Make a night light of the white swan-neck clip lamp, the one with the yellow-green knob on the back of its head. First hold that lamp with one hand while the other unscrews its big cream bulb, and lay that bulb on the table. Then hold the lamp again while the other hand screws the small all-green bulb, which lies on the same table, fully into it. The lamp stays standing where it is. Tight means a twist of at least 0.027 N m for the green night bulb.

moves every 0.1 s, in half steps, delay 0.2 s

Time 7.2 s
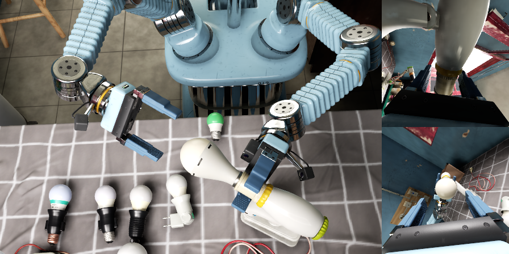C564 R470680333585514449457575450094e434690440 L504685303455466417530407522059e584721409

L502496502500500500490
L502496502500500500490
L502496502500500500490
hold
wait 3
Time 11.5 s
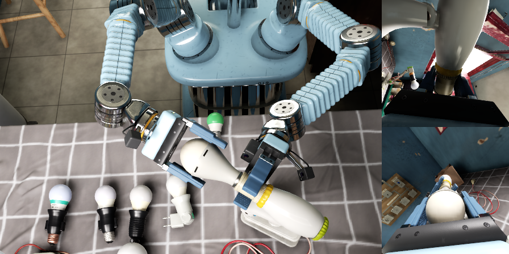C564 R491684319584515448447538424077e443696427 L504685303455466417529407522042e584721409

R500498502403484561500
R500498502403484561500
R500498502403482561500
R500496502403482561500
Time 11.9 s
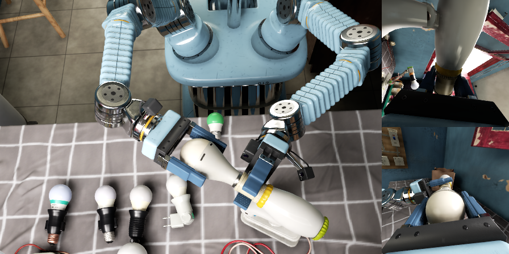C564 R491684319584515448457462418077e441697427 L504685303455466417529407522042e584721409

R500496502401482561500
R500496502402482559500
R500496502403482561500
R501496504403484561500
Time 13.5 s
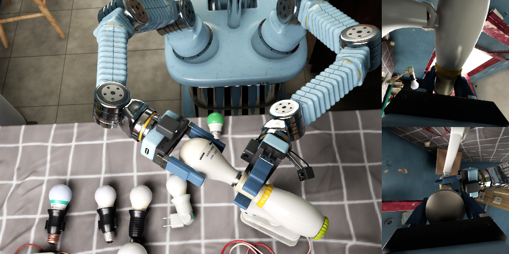C564 R491684319585514449542540581076e436700426 L504685303455466417530407522042e584721409

R503496504403484561500
R501498504402484559500
R501498504406484558500e497504496
R500498502423486547500
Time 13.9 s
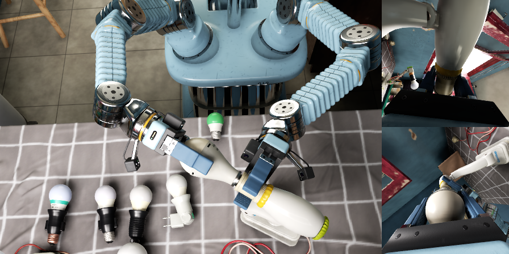C564 R491684319584515448507592537076e434701425 L505685303455466417530407522042e584721409

R504498501445490535500e492510491 L502496502
R504500501458492527500e473528482
R504500501462494525500
R502500502461492523500
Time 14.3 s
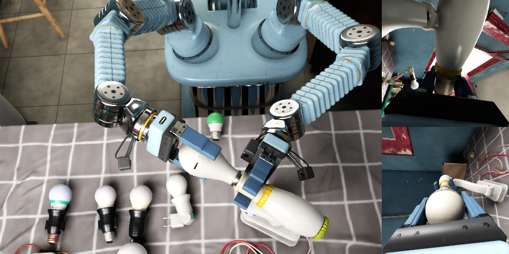C564 R491684320584515449474595484076e432702425 L505685303455466417530407522042e584721409

R502498502463492522500
R502498502465494520500e475564458
R502496502465494520500e484570454
R502496502465492520500e499576447
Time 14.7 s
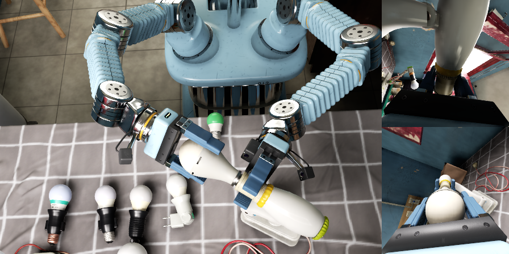C564 R491684320584515449460582459076e425710420 L505685303455466417530407522042e584721409

R505496503465492520500e515582441
R500496502472494513510e520574448
R498496500485496505500
hold
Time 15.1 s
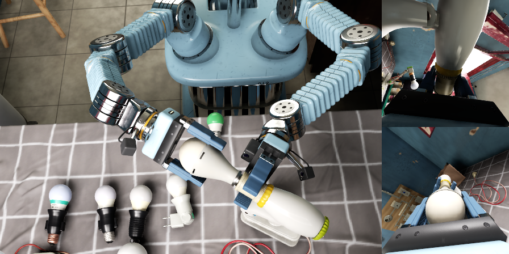C564 R491684320584516448451563440076e424723411 L505685303455466417530407522042e584721409

hold
hold
hold
hold
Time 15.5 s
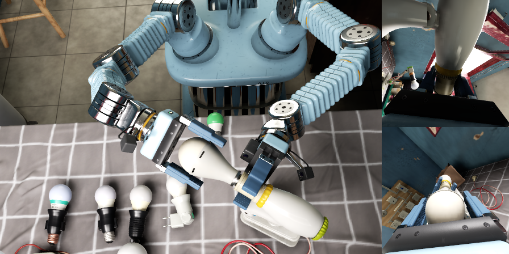C564 R490684319584514448450558435086e426728408 L504685303455466417530407522042e584721409

hold
R503496504
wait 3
R502496502539508477500e504502499
R502498502575514453500
R503498504597516439500
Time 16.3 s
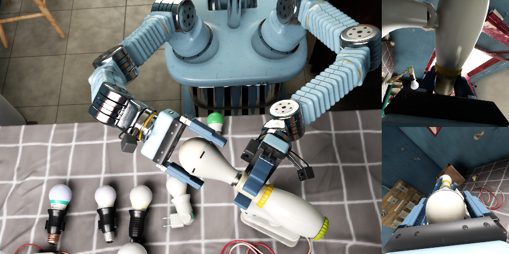C564 R491684320584514448451559436086e426728408 L505685303455466417530407522042e584721409

R498496502599516439500
R500496502601518439500
R500496502599518439500e499492504
R501498504599518439500
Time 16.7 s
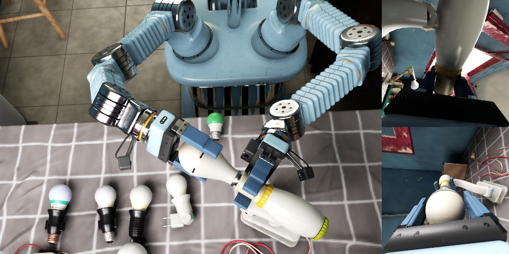C564 R491684319585515449480598494086e425727409 L505685303455466417530407522042e584721409

R501496504599518439500 L500496502
R503496504601518439500
R501496504601518437500
R500498502599518437500e499494504
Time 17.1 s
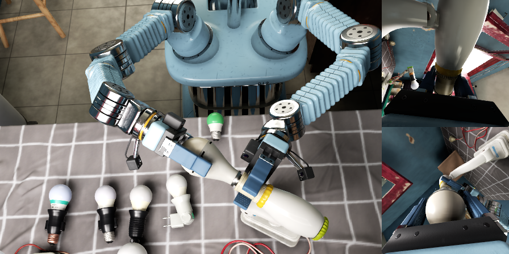C564 R491684320584515448522579558086e424725411 L504685303455466417530407522042e584721409

R500496502599516437500
R500496502599516439500
R500496502601516439500
R501496504599518439500
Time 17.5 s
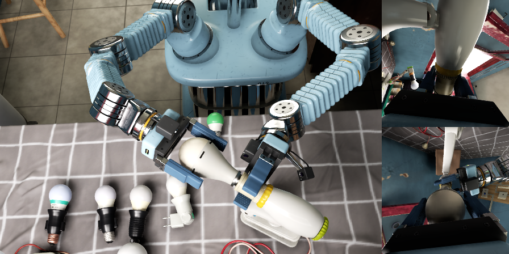C564 R491684319584514448551511586086e423723412 L504685303455466417530407522042e584721409

R500498502599518439500
R501496504599518439500
R500498502601518437500e503492504
R501496504599518437500
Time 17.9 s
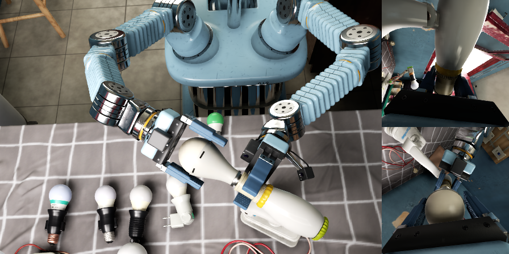C564 R491684319584515448548436560086e423719415 L504685303455466417530407522042e584721409

R500498502599516437500
R501496504599516439500
R502498502601516439500
R502496502599518439500
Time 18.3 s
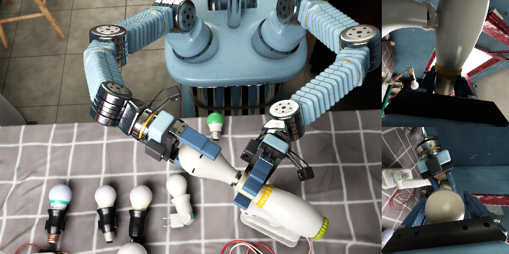C564 R491684320584514448515401498086e423716417 L504685303455466417530407522042e584721409

R502496502599518439500
R501496504599518439500
R501496504599518439500e503492506
R501496504599518439500
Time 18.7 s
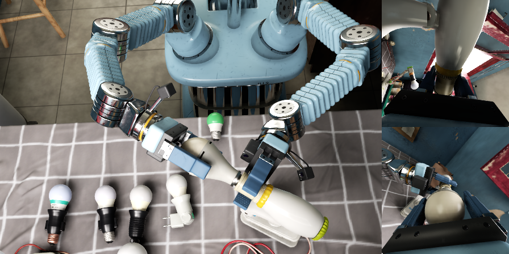C564 R491684319584515449474428436086e425713419 L504685303455466417530407522042e584721409

R500498502599518439500
R500498502599518437500
R500496502599518437500
R500496502599518439500
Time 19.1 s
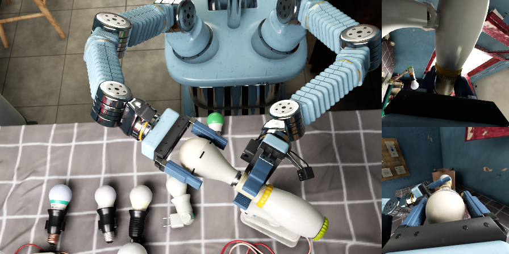C564 R491684320584515448448499415086e425710420 L504685303455466417530407522042e584721409

R502496502594516442500
R503496504562510461500
hold
hold
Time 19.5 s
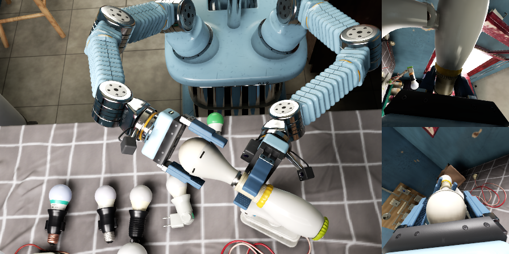C564 R491684319584514448454568443086e427707422 L504685303455466417530407522042e584721409

R500496502500500500497
hold
R500498502500500500497
hold
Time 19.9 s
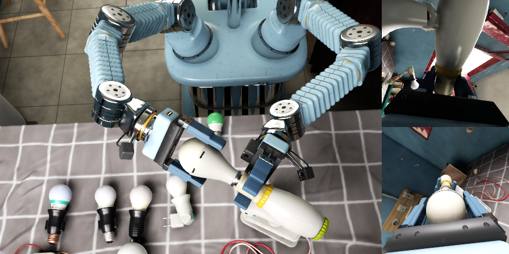C564 R491684319584514449456573448083e428707422 L504685303455466417530407522042e584721409

R501496504498500502497
hold
R503496504500500500497
hold
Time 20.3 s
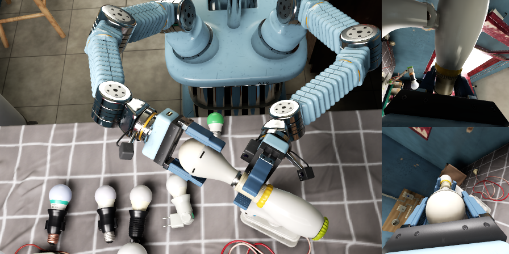C564 R491684319584515448455573448077e428707422 L504685303455466417530407522042e584721409

hold
hold
R500496502461494523500
R500496502423486547500
R500496502401482561500
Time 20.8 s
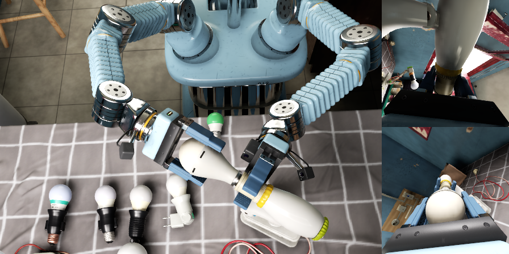C564 R491684320584515448456573448076e428706423 L505685303455466417530407522042e584721409

R500498502401482561500
R501498504399482561500
R500496502401482561500e491522485
R500496502399482561500
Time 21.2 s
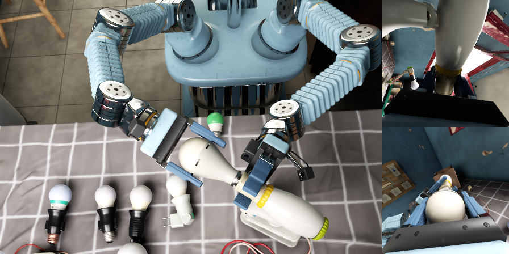C564 R491684320584515448447514417076e426708422 L505685303456466417530407522042e584721409

R500498502399482561500
R500496502399482561500
R500496502401484561500
R500496502401482561500
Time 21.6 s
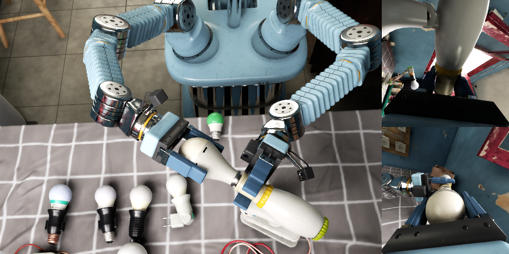C564 R491684320584515448467439428076e424711420 L504685303456466417529407522042e584721409

R500496502401482561500
R501496504401482561500e499524484
R501496504399484561500
R500496502399482561500
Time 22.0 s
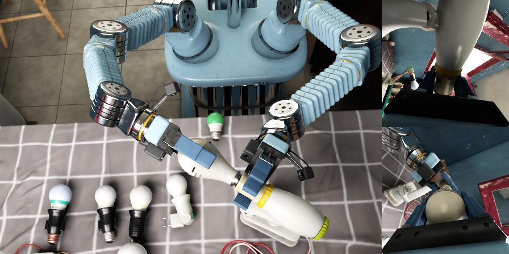C564 R491684320584515449508402484076e424714418 L504685303456466417530407522042e584721409

R500496502401482563500
R500496502401482563500
R501496504399484561500
R500496502399484561500
